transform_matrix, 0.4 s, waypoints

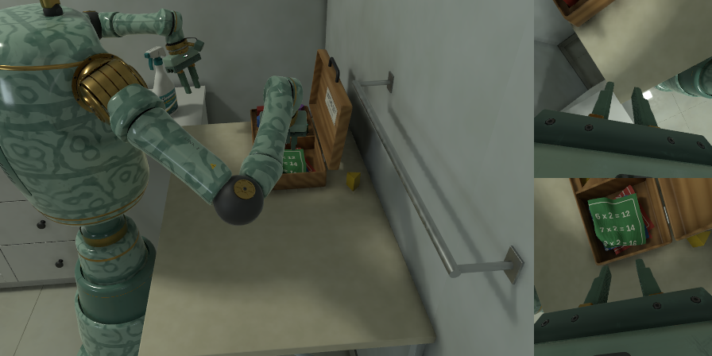R 425 -297 171, 28 32 -90, 75 -66 0, 40. L 438 160 174, 12 -20 -97, -98 -18 -8, 30. Base. Camera -226 -1031 805, 50 62 -60, 76 -65 -4
right matrix: 0.601 0.748 0.283 0.425 0.677 -0.664 0.318 -0.297 0.426 0.000 -0.905 0.171; gripper: 0.040
left matrix: 0.158 -0.980 0.117 0.438 -0.964 -0.179 -0.197 0.160 0.214 -0.082 -0.973 0.174; gripper: 0.030
base: 0.000 0.000 0.000

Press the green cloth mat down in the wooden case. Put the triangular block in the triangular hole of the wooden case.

right matrix: 0.616 0.732 0.290 0.416 0.663 -0.681 0.312 -0.306 0.426 0.000 -0.905 0.171
left matrix: 0.158 -0.980 0.118 0.438 -0.964 -0.179 -0.197 0.160 0.214 -0.082 -0.973 0.174
base: 0.000 -0.003 0.030
